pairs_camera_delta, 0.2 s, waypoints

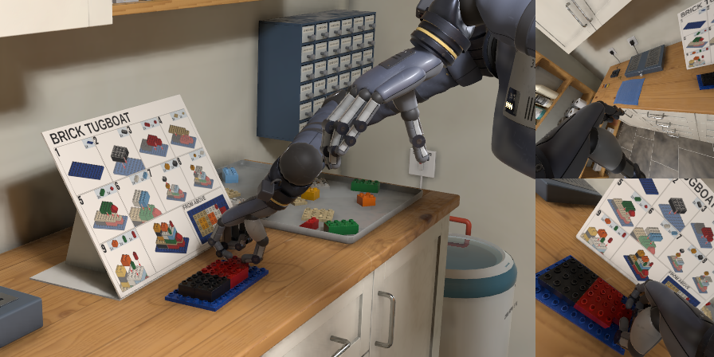R -53 152 1584, -4 97 25, -91 -14 39, 7, tips 18 31 104, 18 64 105, 7 43 71, -10 40 63, -21 39 57. L 132 -29 1088, -3 96 27, 98 -3 20, 96, tips 15 12 123, 21 -106 124, 4 -106 125, -13 -107 122, -28 -104 102. Camera 589, 2 -96 -27

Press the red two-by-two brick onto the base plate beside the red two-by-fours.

R: position x=-1 y=+15 z=+6 rotation rx=+0.5 ry=+0.2 rz=-1.1 grip=-7 thumb thumb_x=+1 thumb_y=+7 thumb_z=-1 index index_x=+1 index_y=-6 index_z=-1 middle middle_x=+0 middle_y=+0 middle_z=-3 ring ring_x=+0 ring_y=+1 ring_z=-2 little little_x=+0 little_y=+1 little_z=-2 | L: position x=-5 y=+1 z=+0 rotation rx=+0.0 ry=+0.1 rz=-0.2
